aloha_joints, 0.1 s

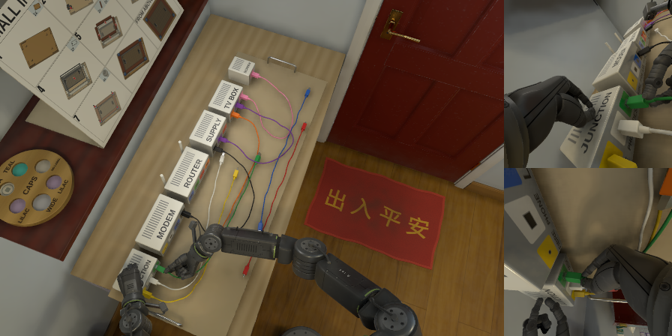R joints 56 11 -60 49 94 -52 136, 645 51 53, 41 91 -6, -25 5 -97, 0, tips 10 33 104, 14 47 106, 6 36 58, -8 34 52, -17 33 47. L joints 79 33 -105 68 12 -7 79, 706 118 86, 41 -24 -88, -76 44 -48, 0, tips 14 -36 100, 13 -51 105, 6 -37 62, -8 -34 55, -18 -33 50. Torso joints 729. Base. Camera 309 81 1397, 26 -33 -91, -74 -67 3
[1.374, 0.571, -1.833, 1.193, 0.214, -0.117, 1.386, 0.00, 0.014, -0.036, 0.100, 0.013, -0.051, 0.105, 0.006, -0.037, 0.062, -0.008, -0.034, 0.055, -0.018, -0.033, 0.050, 0.979, 0.184, -1.048, 0.864, 1.649, -0.907, 2.373, 0.00, 0.010, 0.033, 0.104, 0.014, 0.047, 0.106, 0.006, 0.036, 0.058, -0.008, 0.034, 0.052, -0.017, 0.033, 0.047, 0.729, 0.000, 0.000, 0.000]

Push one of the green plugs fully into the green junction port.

[1.339, 0.548, -1.821, 1.148, 0.200, -0.098, 1.380, 0.43, 0.014, 0.003, 0.105, 0.013, -0.051, 0.105, 0.006, -0.037, 0.062, -0.008, -0.033, 0.055, -0.018, -0.033, 0.051, 1.001, 0.144, -1.035, 0.783, 1.664, -0.919, 2.332, 0.01, 0.015, 0.050, 0.096, 0.017, 0.027, 0.097, 0.006, 0.036, 0.056, -0.009, 0.034, 0.052, -0.017, 0.033, 0.045, 0.728, 0.000, 0.000, 0.000]
